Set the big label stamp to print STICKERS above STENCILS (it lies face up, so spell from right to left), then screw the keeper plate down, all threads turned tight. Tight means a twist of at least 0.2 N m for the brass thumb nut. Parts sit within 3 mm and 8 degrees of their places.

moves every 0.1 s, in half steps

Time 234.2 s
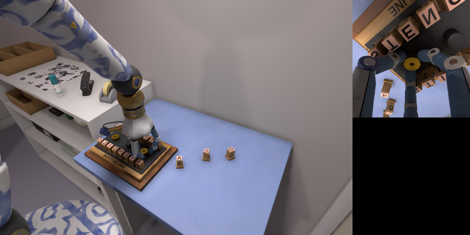C537 R466614362500600500519500598023t500482647i518510647m481510647e436491316

Rt500504498i495497498m506498498
Rt500510494i487493493m514493493
Rt500517491i480489488m521490488
Rt500517491i480489488m521489488
R501500502500512500500m520490489
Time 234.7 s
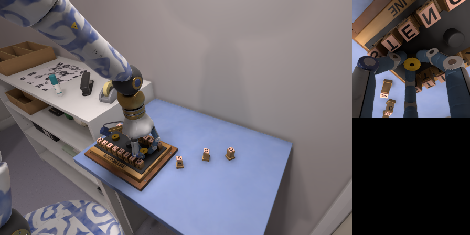C537 R466614362500600500521500598019t500484646i516508646m483508645e436491317

R501500502500526500500t500516492
R501500502500536500500i479490488
R501500502500538500500
R501500502500536500500i478493488m518488489
R500500500500534500500
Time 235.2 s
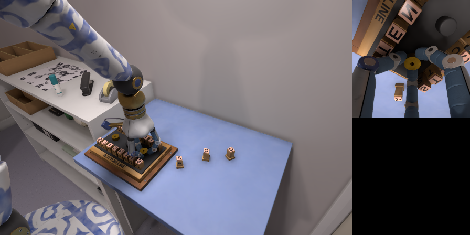C537 R466614362500600500550500587019t500484646i519504646m486511645e434492318

R500500500500534500500i476496488m515486489
R501500502502530499500i475497487m514484489
R501500502502528499500i474499487m514482489
R501500502502526499500
R501500502502522499500i473500487m513482489
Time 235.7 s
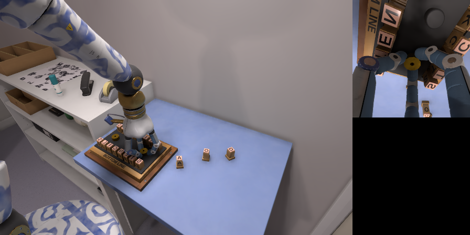C537 R466614362500600500570500571019t500484646i518505646m486511645e433492318

R501498502502520499500
R501500502500516500500
R503500500500514500500t501516492i474499487m513481489
R503498500502512499500
R502500499502510499500
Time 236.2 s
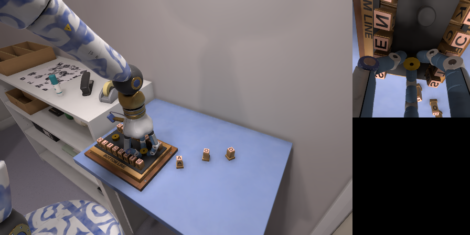C537 R466614362500600501578500562019t500483646i515509646m484509645e432493319

Re490504504
hold
hold
Rt501515492i481492489m515486490
Rt500507497i490498496m506493496
Rt500499500i500501500m499500500
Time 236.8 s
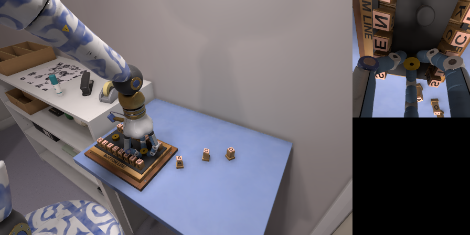C537 R466614362500600501579500561020t500483646i516509646m484509645e430493319

R500500500t500499500i500501500m499500500
Rt500499500i500501500m498500500
Rt500498500i501501500m498501500
R500500500i501502500
Rt500498500
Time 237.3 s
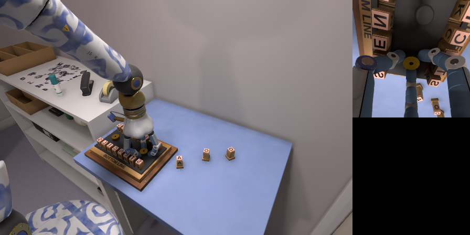C537 R467614362500600501579500561025t500481646i518510646m481511646e430493319

Rm501499500
R500500500500474500500t500498500m501499500
R500500500500436500500i501502500
R499502498500414500500i500500499
R500502497500408500500i499499500
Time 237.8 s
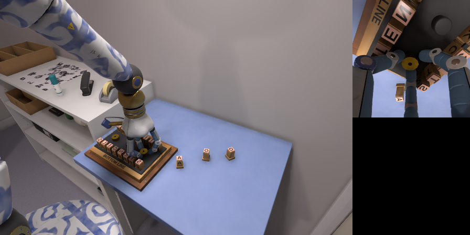C537 R466614362500600500542500591026t500480646i518512646m482510646e434492318

R502502499500432500500t500498500
R502500499502472499500
Rt500499500
R500500500t500500501m501502500
Rm501502500
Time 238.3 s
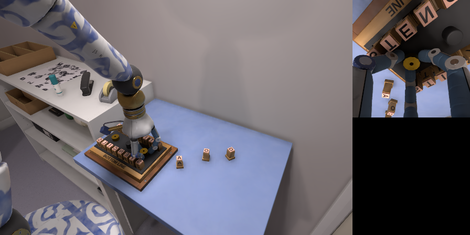C537 R467614362500600500523500597025t500479646i518511646m482509646e436491317

Rm501503500
Rt500502501i498498501m499503501
Rt500505500i497498500m499502501
Rt500505500i501500500
Rt500501499i499499499m501501500
Rt500507496i490494495m509495496
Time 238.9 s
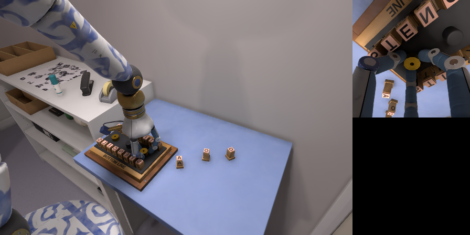C537 R466614362500600500523500597023t500482647i517511646m482510646e436491316

Rt500513493i482489490m517491491
R501500502500502500500t500517491i478487487m521489488
R500500500500516500500t500514493i482489490m517491491
R500500500500530500500t500511495i485491493m513493494
R500500500500536500500
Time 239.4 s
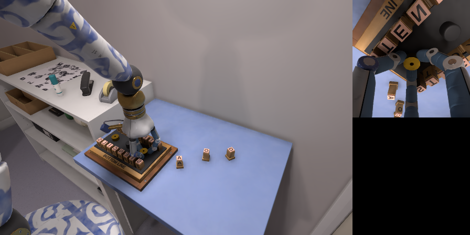C537 R467614362500600500537500593020t500483646i517508646m485510645e435492317

R500500500500538500500i484493492
R500500500500536500500t500513494i480493490m513489492
R500500500500532500500t500515493i477494489m513487491
R501500502500530500500t500517492i474494487m515484489
R501500502502528499500i474495487m513483489
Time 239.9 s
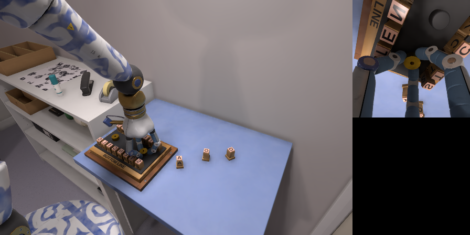C537 R466614362499600500563500578020t500483646i519505646m487512645e433492318

R501500502502524499500i473497487
R500500500500520500500m513482489
R503500500500516500500i474499487m514480488
R503500500502512499500i474500488m514479488
R500500500502510499500
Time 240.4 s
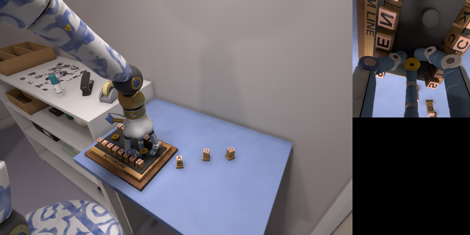C537 R466614362500600500573500568019t500484646i517504646m484510646e432492318

R501500502500508500500t501515492i473502488
hold
hold
R503498500t500511495i482497491m513489492
Rt500503499i494500498m504496498
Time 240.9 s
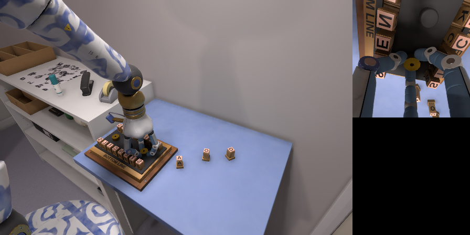C537 R466614362500600500575500566019t500484646i517504646m483508646e432493318

R503498500t500499500i501500500m500501500
Rt500499500i501501500m499501500
Rt500499500i501502500m498501500
Rt500498500i501502500m498501500
Rt500494499i503505500m496502500
R500498500t500493499i503506500m498502500
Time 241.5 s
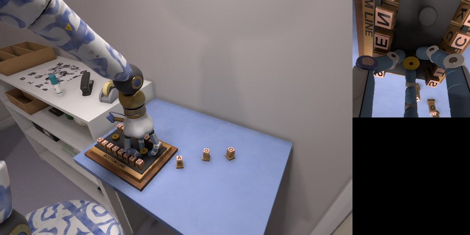C537 R467614362500600500576500565025t500481647i520506646m480510646e432492318

R499496498t500493500i502505500
R499492498t500494501
R499482498t500495501i500502500
R500468500t500496501e489488481
R502444499500496500500t500499500
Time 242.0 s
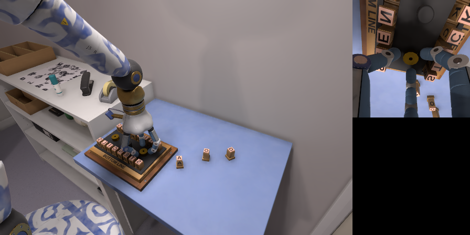C537 R467610362500600500576500565035t500472646i522512646m479512646e431491316

R503422497500488500500t500502500
R506412492500468500500t500503500
R510410484500444500500
R514408480499424498500
R517410474499410498500
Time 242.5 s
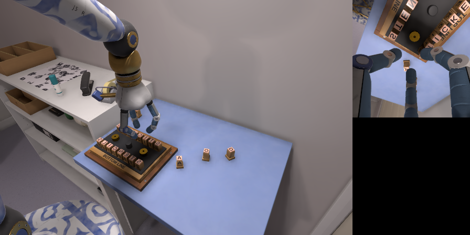C537 R468589359500600501552499585033t500475646i522512646m479512646e434483297

R519422473498402501500
R520436472498400501500
R519462473499402498500
R519484473499404498500
R519496473497404500500
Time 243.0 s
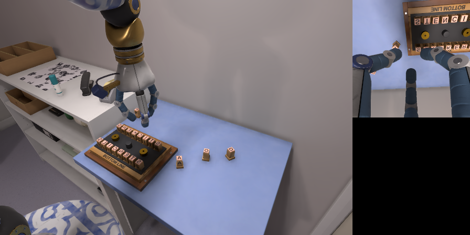C537 R474572351500600501456499590033t500475646i522512646m479512646e438480284

R519500473498404501500
R517500474500410500500
R517500477500418500500
R512500484500440500500
R508500491500464500500
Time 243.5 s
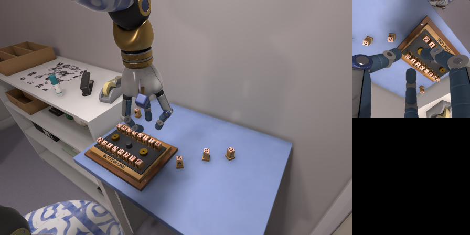C537 R478573345500600500406499534033t500475646i522512646m479512646e439479280

R502500496499482498500
hold
R500500500500500500500
hold
hold
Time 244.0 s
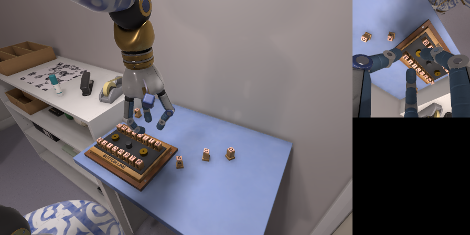C537 R479573344500600500404500526033t500475646i522512646m479512646e439479280

hold
hold
hold
hold
hold
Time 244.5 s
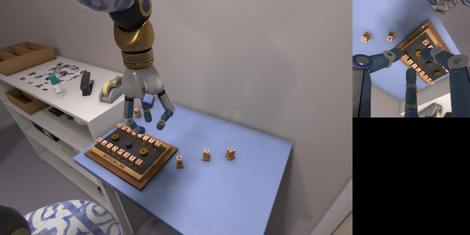C537 R479573344500600500404500527033t500475646i522512646m479512646e439479280

hold
hold
hold
hold
hold
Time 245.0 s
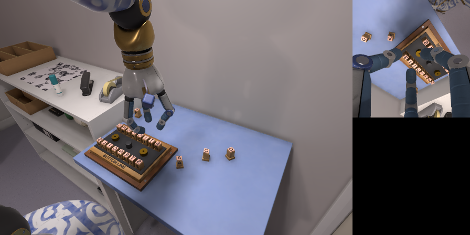C537 R479573344500600500404500527033t500475646i522512646m479512646e439479280

done
